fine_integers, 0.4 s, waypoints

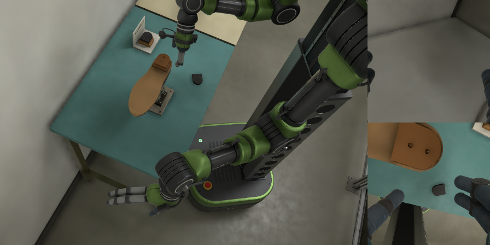R 356 -169 275, 6 -16 -99, -8 -98 15, 60, tips 0 -39 145, 12 39 146, -12 39 146. L 554 389 338, 67 1 -74, -72 22 -65, 126, tips 0 75 145, 12 -74 147, -12 -74 147. Base. Camera 550 600 1293, -16 -43 -89, -99 13 11
35597,-16948,27495,29791,-1187,1003,6027,0,-3865,14487,1152,3859,14629,-1151,3884,14643,55364,38887,33779,-15606,19463,-5911,12610,0,7516,14544,1151,-7407,14654,-1152,-7407,14654,0,0,0

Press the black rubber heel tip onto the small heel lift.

28264,-19003,17495,27213,11150,353,6082,0,-3932,14488,1152,3827,14730,-1151,3792,14641,55329,38894,33734,-15609,19494,-5861,12610,0,7519,14542,1151,-7410,14652,-1151,-7410,14652,8,-24,14
